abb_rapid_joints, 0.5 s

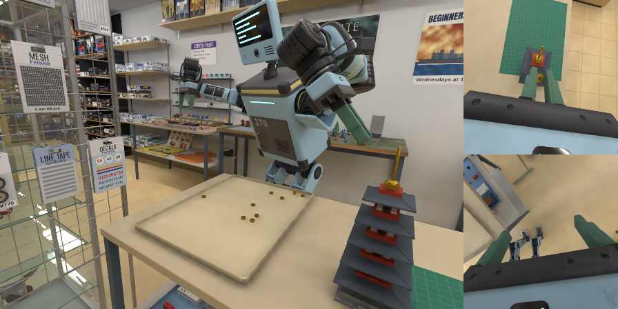R joints 132 60 -76 119 -79 104 -119, 438 -278 314, 17 0 -98, 0 -100 -1, 110. L joints 144 52 -119 53 68 -103 -82, 538 666 320, -18 61 -77, 96 29 0, 14. Torso joints 402. Base. Camera 976 865 386, -58 -78 -25, -81 59 3
T_ROB_R: MoveAbsJ [131.8,59.6,-76.4,119.0,-78.9,104.0,-118.6], vmax, fine, tool0;
T_ROB_R: g_MoveTo 110.0;
T_ROB_L: MoveAbsJ [144.3,51.8,-118.5,52.6,67.7,-102.9,-82.3], vmax, fine, tool0;
T_ROB_L: g_MoveTo 13.7;
Set_torso [402.2];
Set_base [0.0,0.0,0.0];

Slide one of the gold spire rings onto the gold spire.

T_ROB_R: MoveAbsJ [131.7,59.7,-76.5,119.1,-79.0,103.9,-118.6], vmax, fine, tool0;
T_ROB_L: MoveAbsJ [145.3,51.8,-121.1,46.2,67.8,-100.5,-87.0], vmax, fine, tool0;
T_ROB_L: g_MoveTo 0.0;
Set_torso [403.1];
Set_base [0.0,-0.1,0.0];
